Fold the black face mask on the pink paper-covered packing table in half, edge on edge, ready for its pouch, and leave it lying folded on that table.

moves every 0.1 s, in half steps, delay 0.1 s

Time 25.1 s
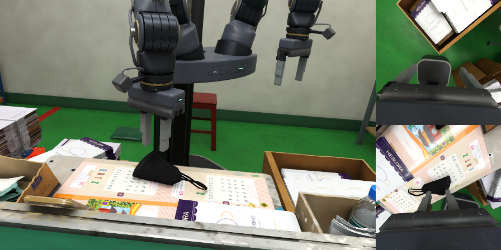C523 R487570386500600501408500540035e466460442 L582550466500600500423500436110e587439525

R500498500500480500500
hold
hold
R495516498497496499500
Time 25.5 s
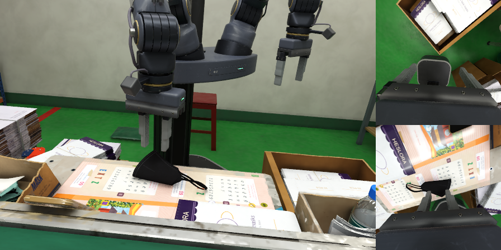C523 R487570386500600501405499532035e466460441 L582550466500600500423500436110e587439525

R488532495497492499500
R485542497e488536486
R487544500
R493540504
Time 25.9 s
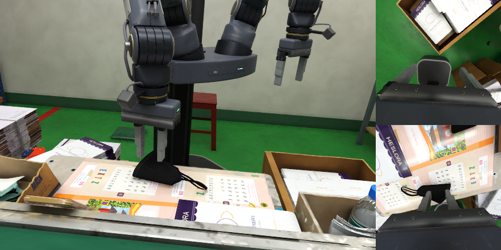C523 R484579385500600500404500528035e464467439 L582550466500600500423500436110e587439525

R499530507
R503526510
R504522507
R500520504
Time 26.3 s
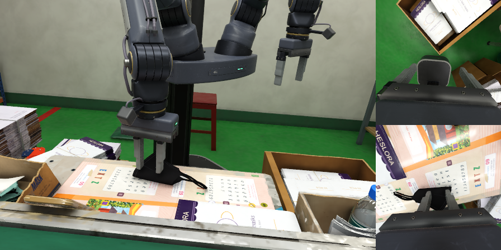C523 R484585386500600500404500528035e465470437 L582550466500600500423500436110e587439525

R500516500
R498510496
R498508492
R495508491
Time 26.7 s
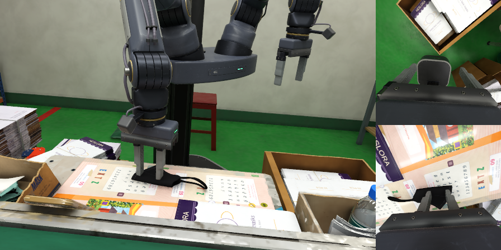C523 R484588385500600500404500528035e465473436 L582550466500600500423500436110e587439525

R496510493
R498510496
R500512500
R502514504
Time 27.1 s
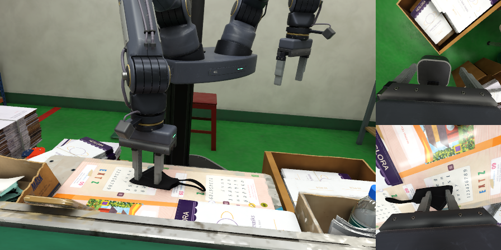C523 R483590384500600500404500529035e465475435 L582550466500600500423500436110e587439525

R502516504
R500504504
R500490504
R503470501
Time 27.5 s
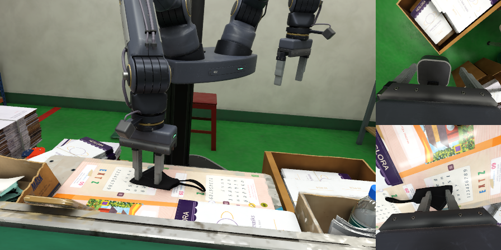C523 R483589384500600500404500529035e465474435 L582550466500600501423500436110e587439525

R506454499
R520464499
R531486499
R531508504
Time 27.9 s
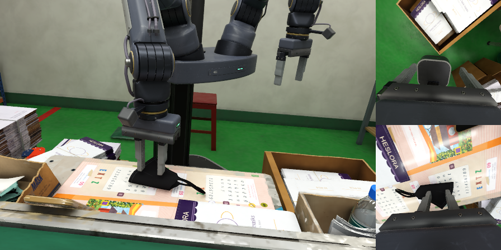C523 R487583383500600500404500528035e467470436 L582550466500600500423500436110e587439525

R518518508
R507520510
R502514504
R499510498
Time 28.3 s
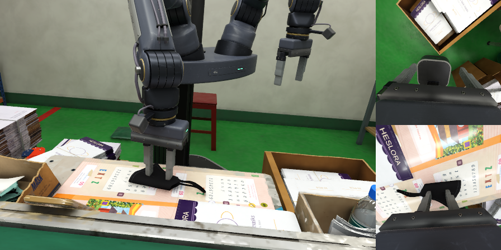C523 R489587384500600500404500529035e469473435 L582550466500600500423500436110e587439525

R496508493
R496508493
R500510496
R501510497
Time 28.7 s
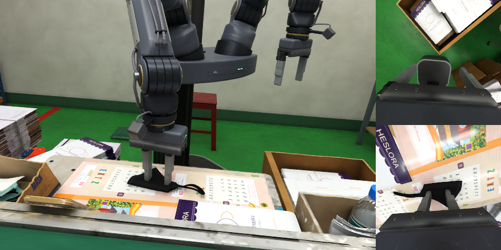C523 R489590382500600500404500528035e469475434 L582550466500600500423500436110e587439525

R500510500
R499512503
R499516503
hold
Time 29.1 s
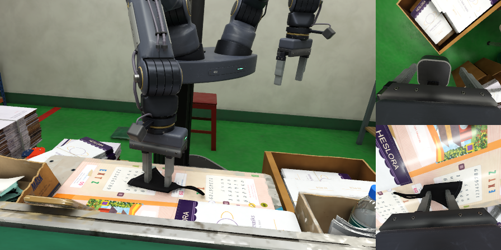C523 R489590382500600500404500529035e469476434 L582550466500600500423500436110e587439525

R500516504
hold
hold
R498502505500498500500e489504501
R498484505e488490507
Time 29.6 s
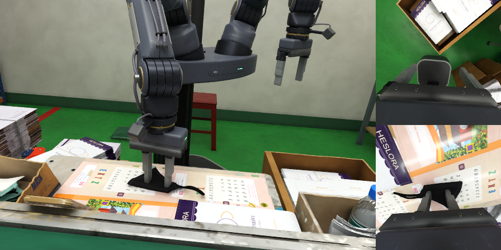C523 R489590382500600500404500528035e468476434 L582550466500600500423500436110e587439524

R497460504
R500438504
R503430505
R506438506
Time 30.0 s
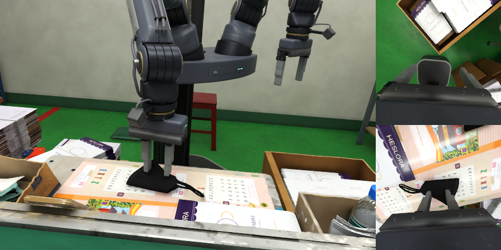C523 R489580382500600500404500528035e467469437 L582550466500600500423500436110e587439525

R504462503
R501486502
hold
hold
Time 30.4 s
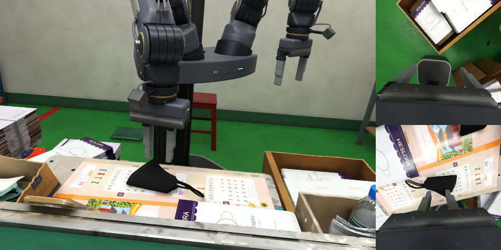C523 R489575382500600500404500528035e467465439 L582550466500600500423500436110e587439525

R484504491
R466510479
R458522477
R463530481
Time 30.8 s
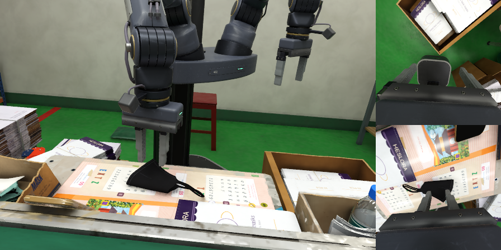C523 R484578379500600500404500528035e465469437 L582550466500600500423500436110e587439525

R476538490
R486538496
R494534501
R497528504
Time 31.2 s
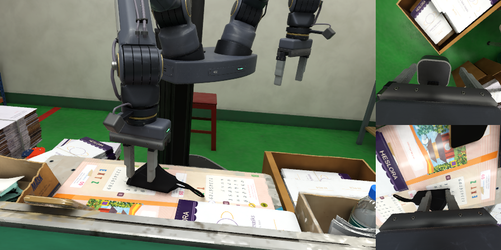C523 R480586377500600500404500528035e464476435 L582550466500600500423500436110e587439525

R501522502
R501520502
R501516502
R499512503
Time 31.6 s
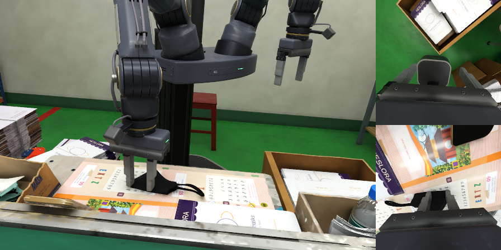C523 R480590377500600500404500528035e465479434 L582550466500600500423500436110e587439525

R500516504
hold
R500504504
R500490504
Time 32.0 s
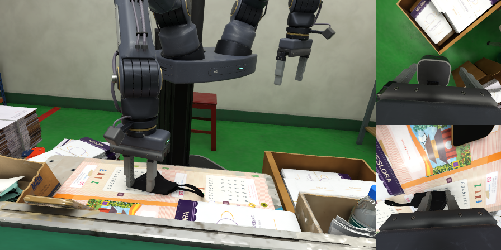C523 R480590377500600500404500528035e465479434 L582550466500600500423500436110e587439524

R502472499
R507458496
R525466491e507492501
R538488491
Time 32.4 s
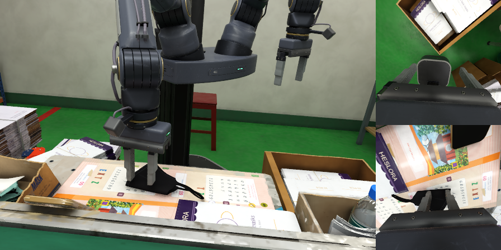C523 R482584376500600500404500528035e465476435 L582550466500600500423500436110e587439525

R531514495
R517528502
R506530503
R502526504
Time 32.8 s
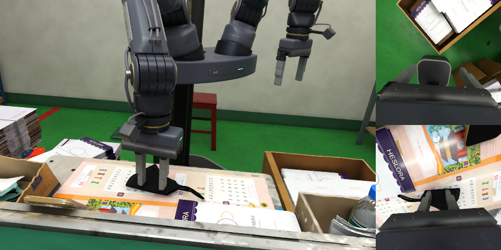C523 R487589375500600500404500528035e468480433 L582550466500600500423500436110e587439525

R499518503
R499516503
R499518503
hold
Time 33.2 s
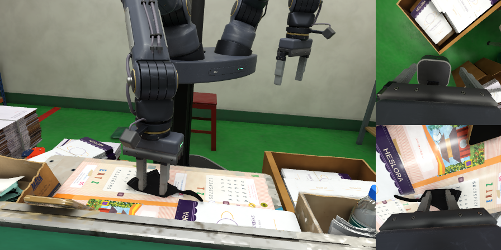C523 R487590375500600500404500528035e469481432 L582550466500600500423500436110e587439525

hold
R498502505
R497486506501498497500
R497462504
R498438501
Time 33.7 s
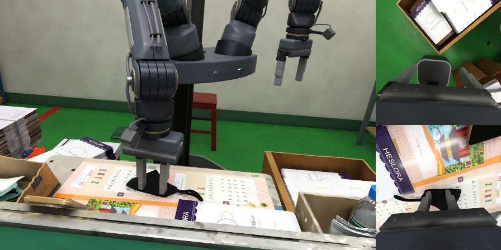C523 R486589375500600501404500527035e468479433 L582550466500600501423500436110e587439525

R502428499
R503436496
R503462496
hold
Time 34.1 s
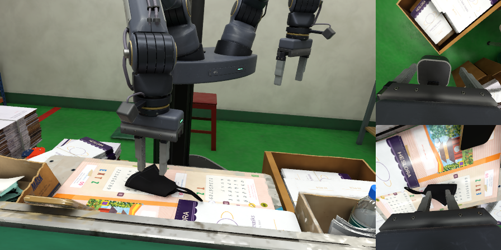C523 R487576374501600500404501527035e468471436 L582550466500600500423500436110e587439525

hold
R500498504
hold
R500498504500504500495
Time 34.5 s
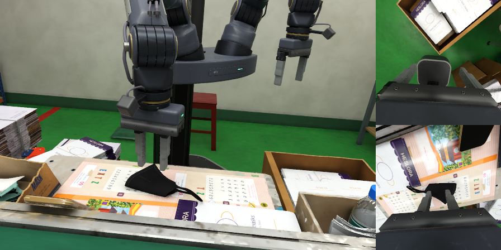C523 R487575374501600500404501527035e468471436 L582550466500600500423500436110e587439525

R502498508497516495500
R503496514496530488500
R501494520492546486500
R501494522489556483500e475470520
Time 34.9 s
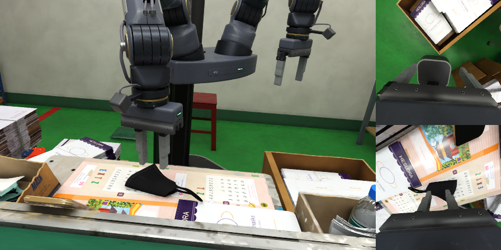C523 R487575376507600497411508546030e465468438 L582550466500600500423500436110e587439525

R502496526486562482500
R502496524486562482500
R503498523485562485500
R501498522482560487500
